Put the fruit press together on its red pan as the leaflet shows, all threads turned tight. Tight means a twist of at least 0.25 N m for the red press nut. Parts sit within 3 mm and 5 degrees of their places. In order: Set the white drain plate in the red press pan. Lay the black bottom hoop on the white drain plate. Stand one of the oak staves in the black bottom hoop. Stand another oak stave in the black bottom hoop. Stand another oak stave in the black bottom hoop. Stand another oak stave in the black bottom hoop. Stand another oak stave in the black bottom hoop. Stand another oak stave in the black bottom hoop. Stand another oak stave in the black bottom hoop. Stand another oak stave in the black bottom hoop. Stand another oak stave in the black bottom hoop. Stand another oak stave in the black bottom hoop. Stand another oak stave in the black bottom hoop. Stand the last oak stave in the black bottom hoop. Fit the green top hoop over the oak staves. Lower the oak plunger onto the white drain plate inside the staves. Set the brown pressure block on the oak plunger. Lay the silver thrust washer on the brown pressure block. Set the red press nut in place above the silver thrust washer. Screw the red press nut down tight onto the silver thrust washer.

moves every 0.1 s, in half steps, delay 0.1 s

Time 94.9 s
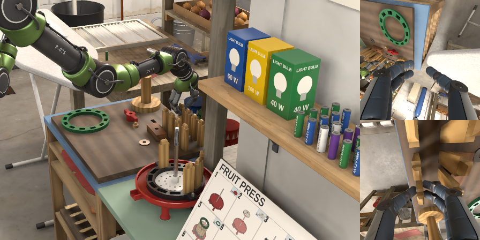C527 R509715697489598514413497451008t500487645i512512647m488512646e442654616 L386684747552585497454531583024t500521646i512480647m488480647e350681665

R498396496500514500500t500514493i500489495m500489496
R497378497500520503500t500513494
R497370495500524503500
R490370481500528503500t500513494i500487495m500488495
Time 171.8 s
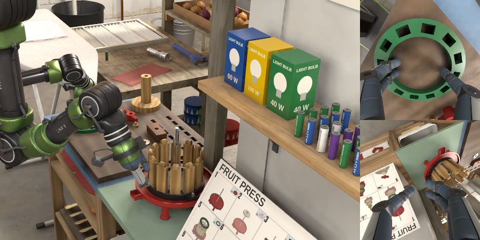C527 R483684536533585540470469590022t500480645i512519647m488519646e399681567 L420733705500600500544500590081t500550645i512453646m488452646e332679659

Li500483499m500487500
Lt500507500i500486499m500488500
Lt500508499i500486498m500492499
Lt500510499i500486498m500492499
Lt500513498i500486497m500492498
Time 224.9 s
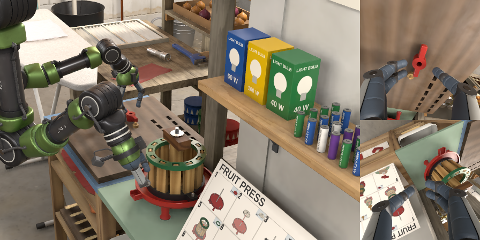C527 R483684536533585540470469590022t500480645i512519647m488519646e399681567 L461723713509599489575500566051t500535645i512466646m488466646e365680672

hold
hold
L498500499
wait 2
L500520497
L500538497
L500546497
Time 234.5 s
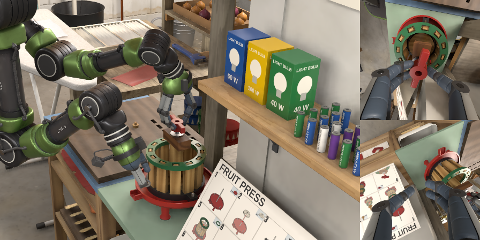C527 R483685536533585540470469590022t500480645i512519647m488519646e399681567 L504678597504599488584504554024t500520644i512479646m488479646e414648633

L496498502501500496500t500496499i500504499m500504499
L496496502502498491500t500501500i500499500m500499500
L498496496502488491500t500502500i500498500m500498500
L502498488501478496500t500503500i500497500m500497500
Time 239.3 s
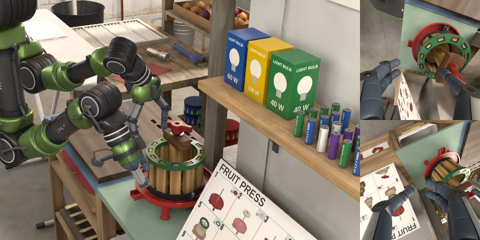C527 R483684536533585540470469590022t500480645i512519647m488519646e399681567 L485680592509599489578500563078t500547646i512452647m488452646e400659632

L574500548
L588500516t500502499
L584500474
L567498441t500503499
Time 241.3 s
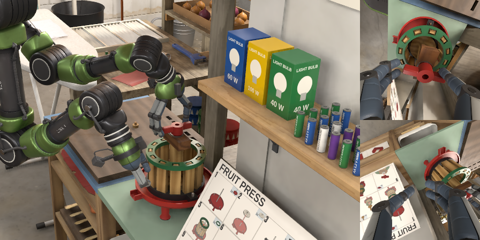C527 R483685536533585540471469590022t500480645i512519647m488519646e399681567 L502681593508599490577500563080t500549645i512452647m488452646e412648630

L497498441
L484498453
L481498469
L483498480
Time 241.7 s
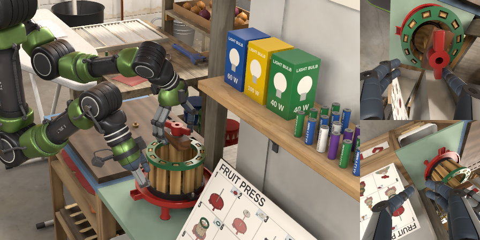C527 R483684536533585540470469590022t500480645i512519647m488519646e399681567 L502681584509599490577500563082t500551645i512452647m488452646e412645625

L489498488t500498500
hold
L494498498t500495501
Lt500494501
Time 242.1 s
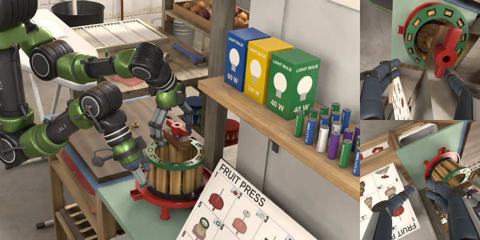C527 R483685536533585540470469590022t500480645i512519647m488519646e399681567 L501681583509599489577500563084t500553645i512452647m488452646e412645625

hold
Lt500493501
hold
L496498502t500498500i500504500m500505500
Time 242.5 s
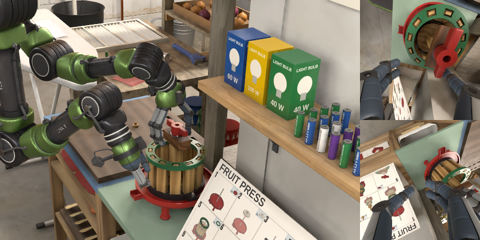C527 R483685536533585540470469590022t500480645i512519647m488519646e399681567 L501681583509599489577500563082t500552646i512452647m488452646e412645625

L500498510500502500500t500499500i500512500m500513500
L506498521t500501500i500512500
L512498533500502500500i500512500m500512500
L514498540500502500500i500512500m500512500
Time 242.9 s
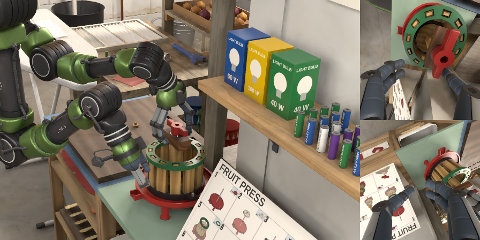C527 R483685536533585540471469590022t500480645i512519647m488519646e399681567 L502681585509599489578500563071t500552646i512464647m488465646e412645626

L510498542500504500500i500512500m500512500
L504498542i500512500m500512500
L497498539500504500500t500499500i500505500m500504500
L493498533t500489500i500505499m500504499
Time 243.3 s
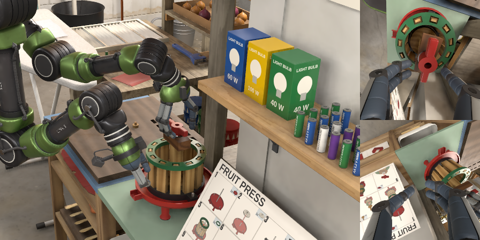C527 R483685536533585540470469590022t500480645i512519647m488519646e399681567 L503681592508599489579500561058t500552646i512477647m488477646e412648630

L494498526500504500500t500497500i500504500m500503500
L496498520t500491500i500505500m500504500
L498498512t500489500m500504501
L501496508500502500500
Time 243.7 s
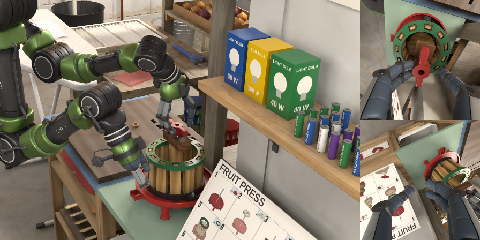C527 R483684536533585540470469590022t500480645i512519647m488519646e399681567 L503681596508599489580500560045t500542646i512480647m488480647e412650632

L501498506t500488500i500501500m500499500
Lt500488500
Lt500487499m500500499
L497498503500502500500t500487499
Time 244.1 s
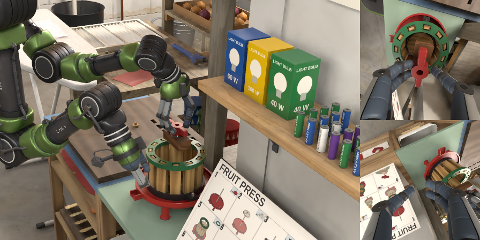C527 R483685536533585540470469590022t500480645i512519647m488519646e399681567 L503681596508599489581500559032t500527646i512479647m488479647e412650632

L497498503498514499500t500490496i500512496m500511497
L499500502498528499500t500482492i500522492m500521493
L499500502501538498500t500475487i500528488m500527489
L500498503501542498500m500524489
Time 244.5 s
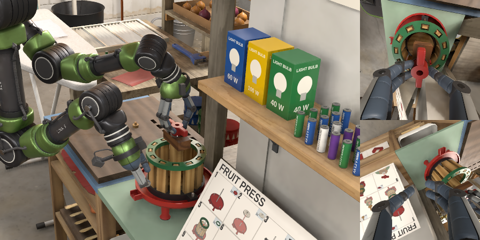C527 R483685536533585540470469590022t500480645i512519647m488519646e399681567 L503681596506599488587500549024t500522644i512480647m488482646e411651634

L499498504501542498500t500473487i500529487m500525489
L499498504498544499500
L499498504498544499500t500474488m500525489
L499498504500544500500
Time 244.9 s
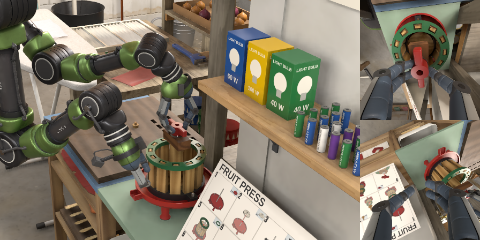C527 R483685536533585540470469590022t500480645i512519647m488519646e399681567 L503681596503599486597500526023t500522643i512481647m488483646e411652636

L499498504501544498500
L499498504501544498500
L499498504500544497500
L499498504498544499500
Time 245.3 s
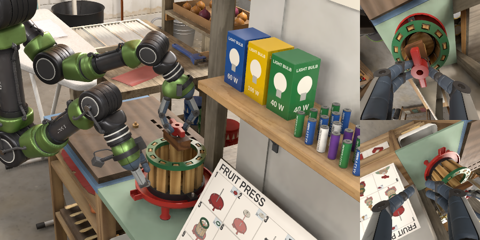C527 R483685536533585540470469590022t500480645i512519647m488519646e399681567 L503681596500599486600500502023t500522643i512480647m488483646e411653638

L499498504498544499500
L499498504500542500500
L499498504501532498500
hold
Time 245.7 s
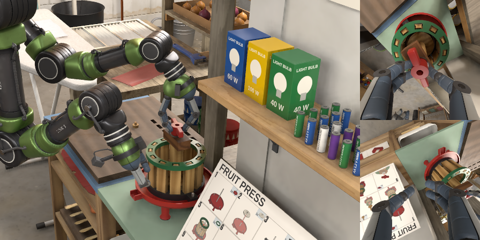C527 R483685536533585540470469590022t500480645i512519647m488519646e399681567 L503681596497599486598501480023t500522644i512480647m488484646e412653639

hold
hold
Li500530487m500521490
L502496507t500480492i500523491m500516493
Lt500493498i500508498m500506498
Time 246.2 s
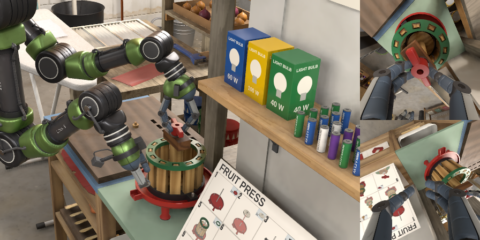C527 R483684536533585540470469590022t500480645i512519647m488519646e399681567 L503681595496599487597500476024t500522644i512480647m488484646e412653640

Lt500501500i500499500m500499500
L501494508t500502500i500498500m500498500
L499490507t500503500i500498500m500498500
L499468504t500504500i500497499m500498499
L497444503498498499500t500512501i500488499m500486499
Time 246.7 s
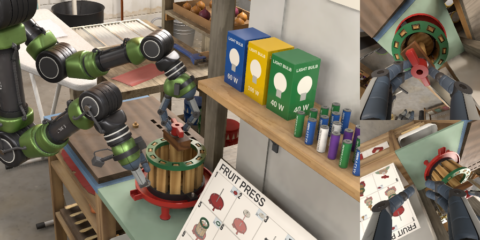C527 R483685536533585540470469590022t500480645i512519647m488519646e399681567 L503680596497599487597500476032t500526644i512476647m488479647e413652640

L497418503497490500500t500510501i500490499m500485499
L491408508494482501500t500505501
L473424530493472499500i500498500m500496500
L453450557491466498500m500501500
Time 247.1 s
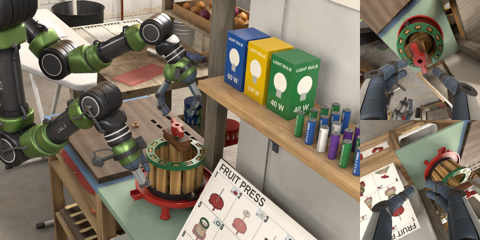C527 R483685536533585540470469590022t500480645i512519647m488519646e399681567 L503666598498599484599499485052t500534645i512467646m488465646e415650639

L434478583491462498500
L423492597492464501500
L419500602492464501500
L417504603492464501500
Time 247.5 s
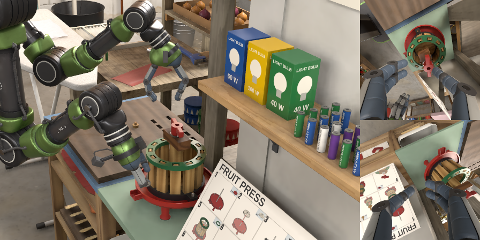C527 R483684536533585540470469590022t500480645i512519647m488519646e399681567 L491663612503598479600498506050t500534645i512467647m488467646e406660646

L419506602492462501500
L419506602490460500500
L417508603490460500500
L419506602492462501500
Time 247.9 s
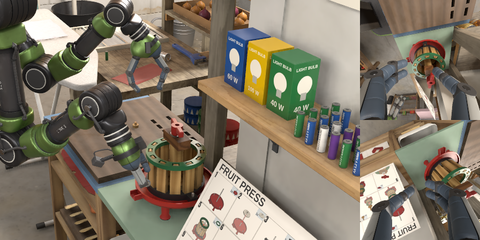C527 R483685536533585541470469590022t500480645i512519647m488519646e399681567 L478664629510596474596498529050t500534645i512467647m488467646e394669655

L425506591494466501500
L438504576494470501500
L455504554496478499500
L471502535497486500500
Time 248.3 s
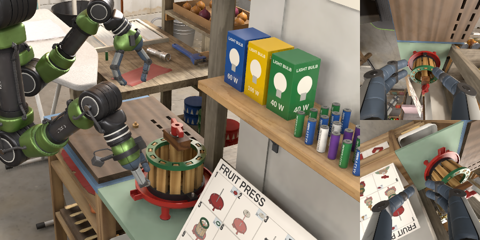C527 R483684536533585540470469590022t500480645i512519647m488519646e399681567 L467665643515595472588499547050t500534645i512467647m488467646e384674660

L483502520
L491500511
hold
hold
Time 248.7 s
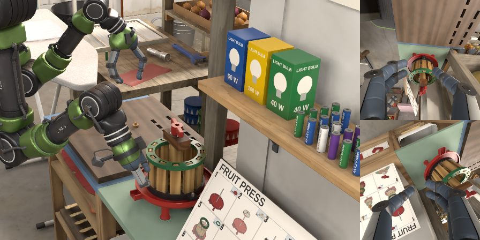C527 R483685536533585540470469590022t500480645i512519647m488519646e399681567 L465665646516595472587500549050t500534645i512467647m488467646e383675661

hold
hold
hold
hold
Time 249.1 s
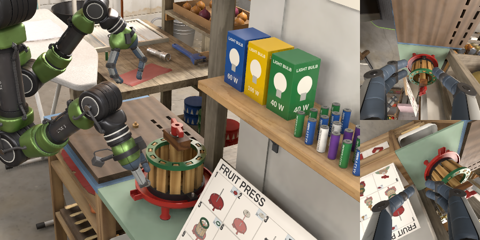C527 R483684536533585540470469590022t500480645i512519647m488519646e399681567 L465665646515595473587500549050t500534645i512467647m488467646e383675661

hold
hold
hold
hold
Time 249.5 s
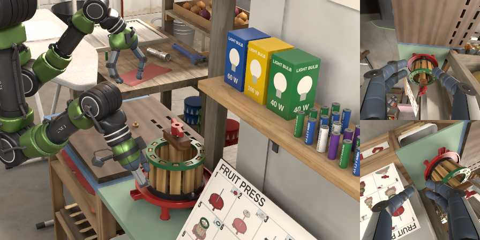C527 R483685536533585540470469590022t500480645i512519647m488519646e399681567 L465665646515595473587500549050t500534645i512467647m488467646e383675661

done
